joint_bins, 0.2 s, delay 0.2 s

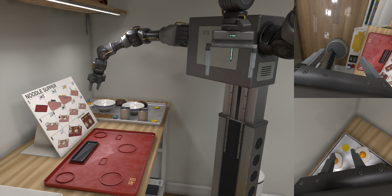R joints 94 85 -129 62 -47 -11 -25, 311 -887 923, 4 -49 -87, -100 -10 1, 48. L joints 137 39 -107 139 -71 34 -128, 358 236 1207, 0 0 -100, 66 -75 0, 110. Torso joints 813. Base. Camera 979 697 1324, -56 -79 -26, -82 57 2

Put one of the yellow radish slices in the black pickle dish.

102 115 123 110 151 143 143 112 128 128 128 129 128 127 128 255 129 128 128 128
